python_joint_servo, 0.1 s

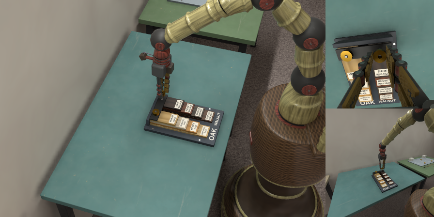R joints 7 11 27 90 0 51 -165, 595 -69 112, 0 0 -100, -38 -93 -1, 28. Torso joints 158. Base. Camera 580 1215 1487, 1 -65 -76, -100 0 -1
arm.servo_j([0.126, 0.196, 0.471, 1.578, 0.008, 0.890, -2.884])
arm.gripper.move(0.028)
torso.move(0.158)
base.move(0.000, 0.000, 0.000)

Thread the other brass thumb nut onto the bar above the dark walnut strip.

arm.servo_j([0.126, 0.203, 0.477, 1.578, 0.008, 0.877, -2.883])
arm.gripper.move(0.000)
